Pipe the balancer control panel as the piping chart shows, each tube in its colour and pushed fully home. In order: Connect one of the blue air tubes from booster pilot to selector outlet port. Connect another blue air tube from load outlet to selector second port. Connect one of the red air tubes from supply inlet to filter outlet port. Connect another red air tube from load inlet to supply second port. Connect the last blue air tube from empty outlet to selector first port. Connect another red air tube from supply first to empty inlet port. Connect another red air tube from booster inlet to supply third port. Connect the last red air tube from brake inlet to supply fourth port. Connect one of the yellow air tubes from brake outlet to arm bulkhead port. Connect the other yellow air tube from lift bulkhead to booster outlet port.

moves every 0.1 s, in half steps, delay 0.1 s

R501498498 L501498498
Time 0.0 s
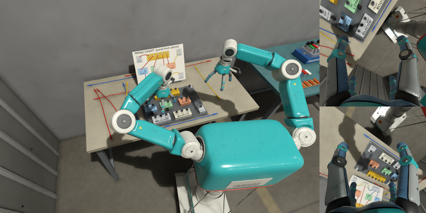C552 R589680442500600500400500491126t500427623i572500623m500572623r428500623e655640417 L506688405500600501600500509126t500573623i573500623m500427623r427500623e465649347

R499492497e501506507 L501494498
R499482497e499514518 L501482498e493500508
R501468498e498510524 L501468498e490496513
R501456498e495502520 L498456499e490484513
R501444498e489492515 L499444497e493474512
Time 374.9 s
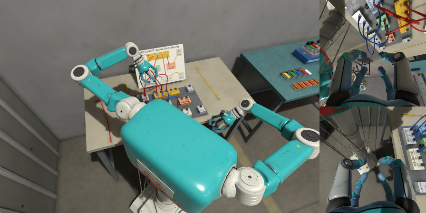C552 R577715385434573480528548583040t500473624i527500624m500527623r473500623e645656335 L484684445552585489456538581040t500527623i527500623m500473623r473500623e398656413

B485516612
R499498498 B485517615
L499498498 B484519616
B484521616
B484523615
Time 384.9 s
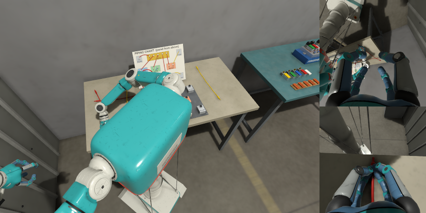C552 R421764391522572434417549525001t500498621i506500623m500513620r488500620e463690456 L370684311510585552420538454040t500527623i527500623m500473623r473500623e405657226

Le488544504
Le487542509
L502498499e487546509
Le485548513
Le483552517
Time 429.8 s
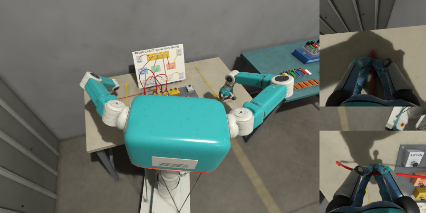C552 R619744458500600500412500548000t500496623i506500624m500505623r494500623e652656405 L385764470432572487437451560001t500502620i506500622m500488620r488500620e407673428

R528570504500502500500 Lt500481484i467500470m500528478r529500477
R526566504 Lt500478482i465500466m500531474r531500474
R518550503502502500500
R512530501
R504512502
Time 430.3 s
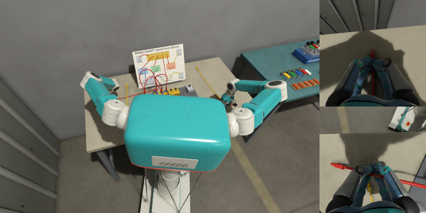C552 R626761459500600500413500550000t500496623i506500624m500505623r494500623e651665406 L385764470432572487437451560001t500502620i506500622m500488620r488500620e407673428

R500502498
hold
hold
R500496500t500528476i461500460r537500463
Rt500520484i470500473m500471474r529500475
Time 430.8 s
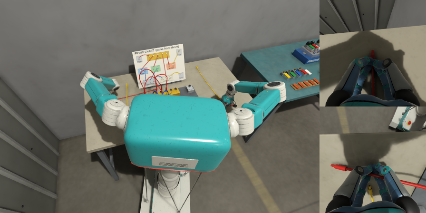C552 R626763459500600500413500550000t500496623i506500624m500505623r494500623e651666406 L385764470432572487437451560001t500502620i506500622m500488620r488500620e407673428

Rt500497496i495500491m500496492r504500492
Rt500481500i517500499m500518500r483500500
Ri520500500m500521501r480500501
Rt500483502
Rm500511501
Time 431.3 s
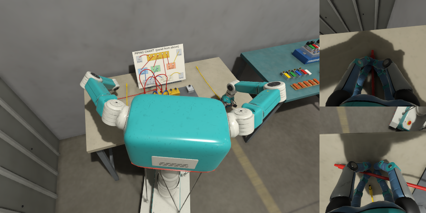C552 R627762459500600500413500550026t500479623i520500623m500519623r480500623e651666406 L385764470432572487437451560001t500502620i506500622m500488620r488500620e407673428

hold
hold
hold
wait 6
R500494498
R500470498
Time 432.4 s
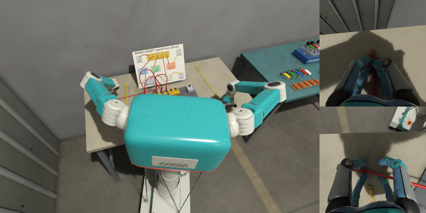C552 R627762459500600500413500550039t500474623i526500623m500527623r474500623e651666406 L385764470432572487437451560001t500502620i506500622m500488620r488500620e407673428

R500442500498496500500
R502432500490478497500
R504440500479458492500e487468517
R504458502477448488500e474480532
R504472502477446486500
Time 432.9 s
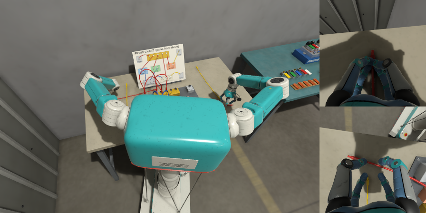C552 R628749459506599489404509525039t500474623i526500623m500527623r474500623e649658408 L385764470432572487437451560001t500502620i506500622m500488620r488500620e407673428

R504480502479446484500
R506482502480444479500
R504488500480444477500
R504492500484446477500
R504496498488446477500
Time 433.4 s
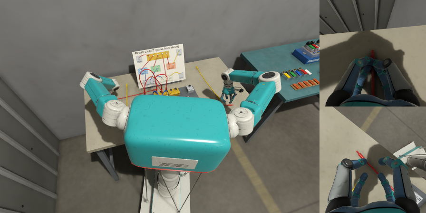C552 R630745459532593481408526472039t500474623i526500623m500527623r474500623e642657415 L385764470432572487437451560001t500502620i506500622m500488620r488500620e407673428

R504500498490446475500e475494520
R504504498492446473500
R504506498494444472500
R506508496498444472500
R506508496500448474500
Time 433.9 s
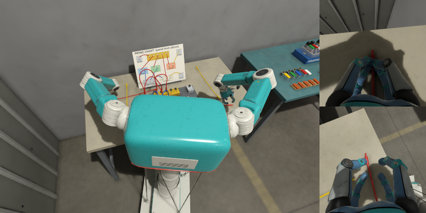C552 R632746460560580499442542430039t500474623i526500623m500527623r474500623e637656419 L385764470432572487437451560001t500502620i506500622m500488620r488500620e407673428

R504506496502458478500e487496509
R502504498503470484500
R500500498501484492500
hold
hold
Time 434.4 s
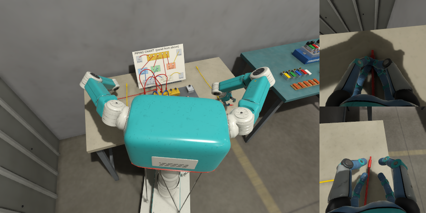C552 R633748460567572515466549420039t500474623i526500623m500527623r474500623e635656420 L385764470432572487437451560001t500502620i506500622m500488620r488500620e407673428

hold
R506512506500504500500t500502499i497500499m500497499r504500499
R515526511500510500500t500510497i486500495m500486495r515500495
R521540514500514502500t500504499i495500498m500495498r506500498
R521548518500514502500t500511496i485500494m500485494r515500494
R517556515500512500500t500497502i505500503m500505503r494500503
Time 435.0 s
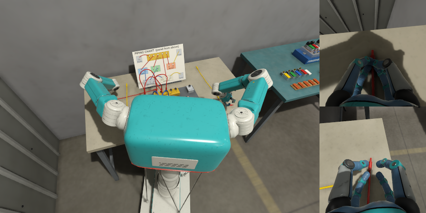C552 R636754462568573510459548422025t500480621i518500620m500519620r483500621e633663422 L385764470432572487437451560001t500502620i506500622m500488620r488500620e407673428

R511554509500508500500r493500503
R506538504
R502520500t500497501
R500512496502500500500r495500501
R500512496i501500500m500506502r493500502
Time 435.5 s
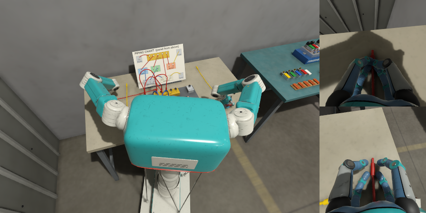C552 R638764464568573507456549425028t500477623i523500623m500518621r482500621e631670423 L385764470432572487437451560001t500502620i506500622m500488620r488500620e407673428

R500510496m500508503r492500503
Rm500510504r490500504
Rm500511504r489500504
Rm500513504r488500504
Rm500514505r487500505
Rt500505500i495500500m500505504r495500504
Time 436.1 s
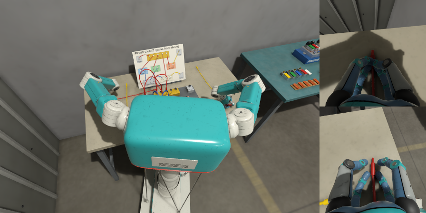C552 R638764464569572507456549425027t500476623i523500623m500517621r482500621e631671423 L385764470432572487437451560001t500502620i506500622m500488620r488500620e407673428

Rt500506500m500501503r499500503
Rt500506500i495500500m500500502r501500502
Rt500506500i494500500m500498502r502500502
Rt500506500i494500500m500503502r497500502
Rt500506499i494500499m500504501r496500501
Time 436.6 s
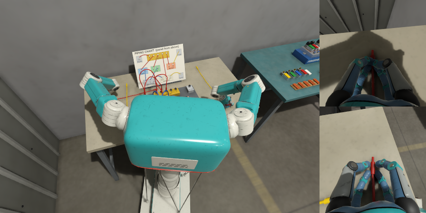C552 R638764464568573507455549425015t500485624i516500624m500514622r485500623e630671423 L385764470432572487437451560001t500502620i506500622m500488620r488500620e407673428

Rt500506500i494500500
Rt500505500i495500500
Rt500505500i495500500
Rt500505500i494500500m500504502
Ri494500500
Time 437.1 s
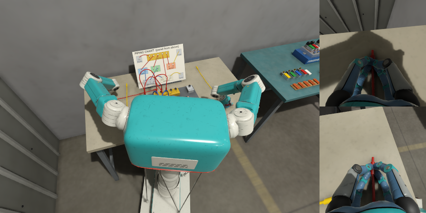C552 R638764464568573507455549425008t500493624i509500624m500515621r485500621e630671423 L385764470432572487437451560001t500502620i506500622m500488620r488500620e407673428

Rt500500499i494500499
Rt500512492i483500489m500489495r511500495
Rt500522484i470500475m500475484r525500484
Rt500528477i463500462m500467473r534500473
Ri464500463
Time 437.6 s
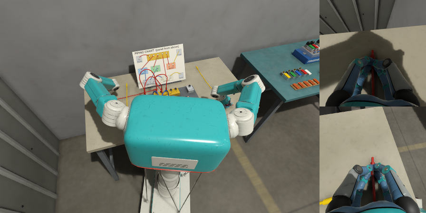C552 R638764464569572507456549425003t500495622i506500623m500512620r487500620e630671423 L385764470432572487437451560001t500502620i506500622m500488620r488500620e407673428

hold
Rm500469474r531500475
Ri465500464
R498502496498500504500
R488484495497500516500
R475460494494500533500
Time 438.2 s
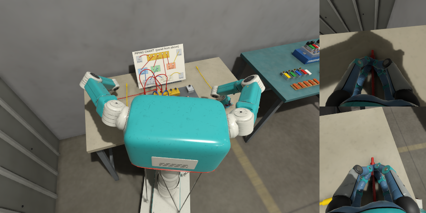C552 R638764464568573506455548425003t500496622i506500623m500512620r488500620e632669422 L385764470432572487437451560001t500502620i506500622m500488620r488500620e407673428

R463436493495500546500t500523482i467500469m500471478r529500478
R454424495494502557500t500518486i472500476m500476483r524500483
R446424498494502561500
R440432502494502561500t500521484i469500472m500472480r527500480
R438438507494504561500t500523481i466500467m500470476r530500476e530476470
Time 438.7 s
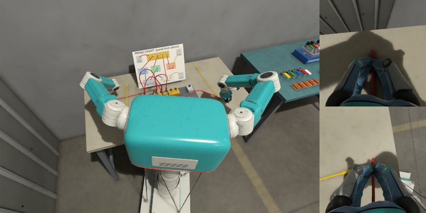C552 R625748463527596502438519424002t500497621i506500623m500513620r488500620e646655412 L385764470432572487437451560001t500502620i506500622m500488620r488500620e407673428

R437442511495504563500t500524480i465500465m500468474r531500474e524488474
R431446521496506560500
R428454527498508556500t500522482i468500469m500471477r528500478
R423462538498510550500t500521484i468500471m500472479r527500480
R421468544497512546500t500517488i473500478m500477485r522500485
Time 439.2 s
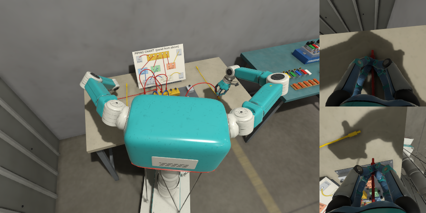C552 R606735469473596499434481427002t500497621i506500623m500513621r488500620e648657409 L385764470432572487437451560001t500502620i506500622m500488620r488500620e407673428

R419476548499512538500
R419482548502512532500e468530530
R417486544502514528500e466522529
R413488541502514522500e462520529
R408494535501514516500e460516527
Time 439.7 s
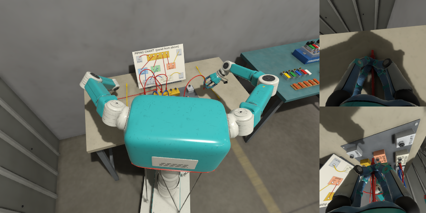C552 R583730482445583504435460435003t500497621i506500623m500513621r488500620e639664417 L385764470432572487437451560001t500502620i506500622m500488620r488500620e407673428

R406500527501516514500e458516529
R405502523501516510500
R405504521502514506500
R403508517502514504500
R403512515500514504500e440506529
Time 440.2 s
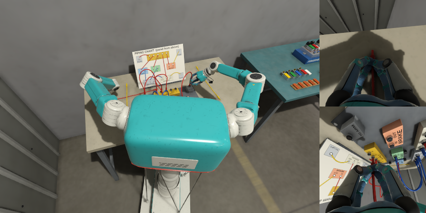C552 R555731490438577513431454445003t500497621i506500623m500513621r488500620e626668425 L385764470432572487437451560001t500502620i506500622m500488620r488500620e407673428

R405518513500514504500e434508529
R406526509500512504500e434514523
R412538507500510502500
R422544506502508502500t500519486i471500475m500475482r524500483
R450542504502506500500
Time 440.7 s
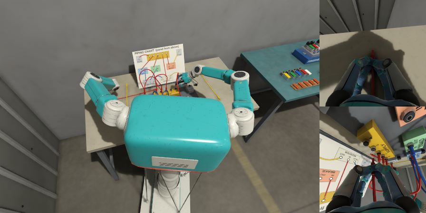C552 R533738493438576519427452451003t500497621i506500623m500513621r488500621e608673431 L385764470432572487437451560001t500502620i506500622m500488620r488500620e407673428

R480530501t500521483i468500471m500472479r527500479
R496514500t500520485i469500473m500473481r526500481
Rt500518487i473500477m500477484r522500484
hold
hold
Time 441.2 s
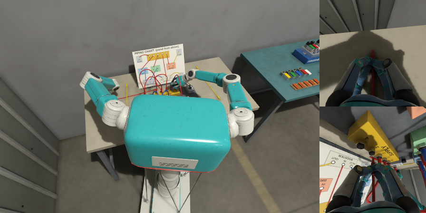C552 R528744493438576521426452452002t500497621i506500623m500513621r488500620e605677431 L385764470432572487437451560001t500502620i506500622m500488620r488500620e407673428

hold
R498498500500500494500
R496500500496500478500
R494502502496500474500
R496502502499500484500t500519486i471500475m500475482r524500483
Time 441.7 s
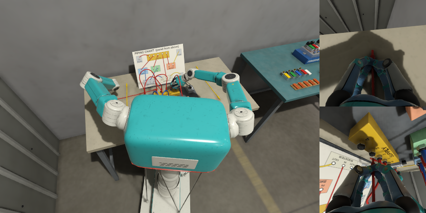C552 R528745494445581519422459453002t500497621i506500623m500513621r488500620e599673433 L385764470432572487437451560001t500502620i506500622m500488620r488500620e407673428

R500506498t500518487i473500477m500476484r522500484
R502508498
R500510498
R498508500
R498510498
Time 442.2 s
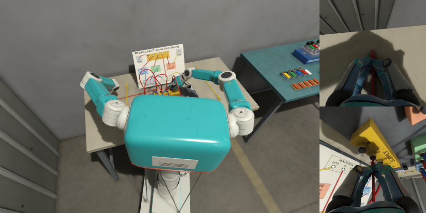C552 R528747494449584519420462453002t500497621i506500623m500513621r488500620e598674432 L385764470432572487437451560001t500502620i506500622m500488620r488500620e407673428

R500512498t500519486i471500475m500475482r524500483
R500514498t500521484i468500472m500472479r527500480
R500514498t500523481i466500467m500469475r530500476
R500516496t500524480i465500465m500468473r531500474e492504501
R500518496e492506499
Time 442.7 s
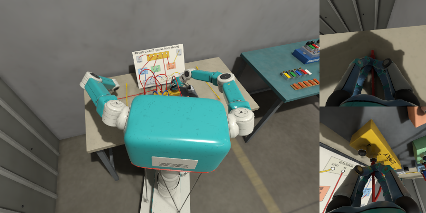C552 R528749494448583520420462453001t500498621i506500623m500513621r488500620e597675432 L385764470432572487437451560001t500502620i506500622m500488620r488500620e407673428

R498522496m500468474
R500526496
R500526496
R498526496
R498528496 Lt500480483i467500468m500529476r530500476
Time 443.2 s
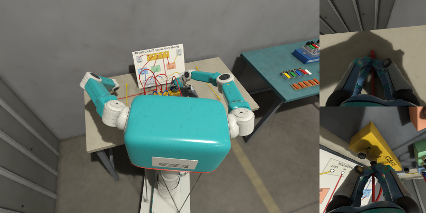C552 R528751494448583520420462453001t500499620i506500622m500513620r489500620e596677432 L385764469432572487437451560001t500502620i506500622m500488620r488500620e407673428

R498498498t500522481r530500475 Lt500482486i469500473m500526480r527500480
R498498498498500498500 Lt500484488i471500476m500524483r524500483
R498500500
hold
hold
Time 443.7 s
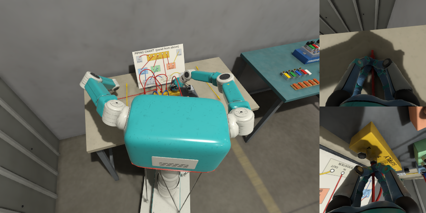C552 R528751494449583520420462453001t500499620i506500622m500513621r489500620e597676432 L385764469432572487437451560001t500502620i506500622m500488621r488500621e407673428

hold
R500498500 Lt500483487i470500474m500525481r526500481
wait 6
Ri466500465
Rt500516486i473500476m500474482r524500482 L498496500t500482486i468500472m500527480r527500479
Rt500505495i491500494m500490495r509500495 L498474500t500479483i466500467m500530476r530500475
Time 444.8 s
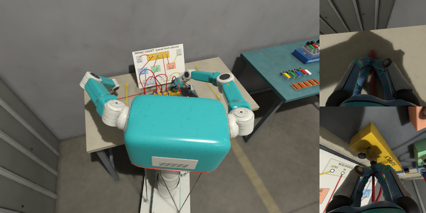C552 R528751494449584520420462453001t500499620i506500622m500513621r489500620e597676432 L385764469432572487437451560001t500502620i506500622m500488621r488500621e407673428

Rt500498499i503500501m500501500r499500500 L494448498502500498500t500480484i467500469m500529477r529500477
Rt500496499i505500501m500501500r498500500 L492420495501498492500t500485489i473500478m500522485r523500484
Rt500496500i506500501m500502500r497500500 L489404491503496484500
Rt500496500i505500500m500503500r497500500 L489398489504496478500t500484488i471500476m500524483r524500483
R502496498t500483502i515500501m500514501r485500502 L489398489504496474500
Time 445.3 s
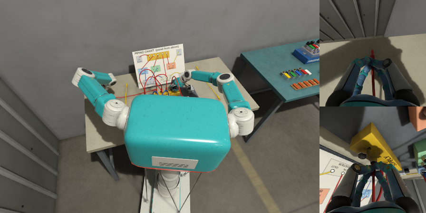C552 R528751494449584520420462453009t500494620i512500624m500517621r486500620e597676432 L383747469438578488432455558001t500502620i506500622m500488621r488500621e396657420

R515486491t500481502i516500500m500520501r481500502 L489398489506494471500t500485489i472500478m500523484r523500484
R535476481t500484502m500515501r487500502 L489398489506494471500i473500478m500522485e463440441
R556468476i506500500m500504501r496500501 L491398487506494473500e469446440
R570464473t500497501i502500500m500496501r502500501 L493396486506496471500e474454442
R576460470m500493500r504500500 L495398484508496471500e478460443
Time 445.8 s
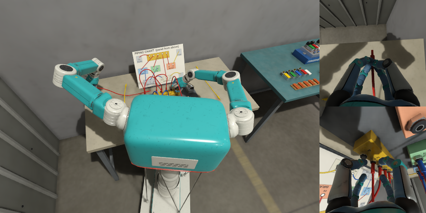C552 R539745490449584520420462453045t500473622i527500624m500532623r471500623e610669431 L381717466463592491420473553001t500502620i506500622m500488621r488500621e386641404

R576460468r503500500 L497400482508494471500
R574460466m500497500 L499400480508494473500
R571458463500502500500i499500499e572454469 L500398478506496473500
R567456459500504500500 L502400476506496473500
R563456453498504500500 L504402474508494473500
